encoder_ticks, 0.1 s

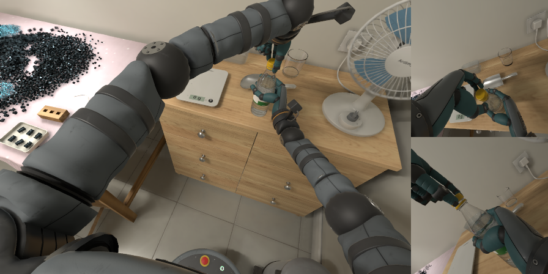R joints 52 3 -63 31 -139 -23 -90, 671 43 116, 40 91 -9, 91 -39 14, 27, tips 16 31 123, 21 84 126, 5 62 125, -12 72 122, -27 81 109. L joints 90 1 -79 46 48 -74 68, 656 13 218, 10 -9 -99, -94 -33 -7, 37, tips 16 -21 124, 24 -73 125, 6 -73 125, -9 -40 66, -21 -39 59. Torso joints 732. Camera 125 25 561, 53 20 -83, 34 -94 0
2636,2087,1330,2399,462,1787,1019,27,16,31,123,21,84,126,5,62,125,-12,72,122,-27,81,109,3068,2062,1147,2569,2589,1208,2826,37,16,-21,124,24,-73,125,6,-73,125,-9,-40,66,-21,-39,59,732

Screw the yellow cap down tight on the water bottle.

2635,2088,1333,2404,463,1790,1015,12,16,44,119,21,81,126,5,53,122,-12,72,122,-27,80,109,3099,1959,1093,2413,2599,1168,2932,28,15,-27,124,24,-69,125,6,-70,125,-10,-40,66,-22,-40,59,731
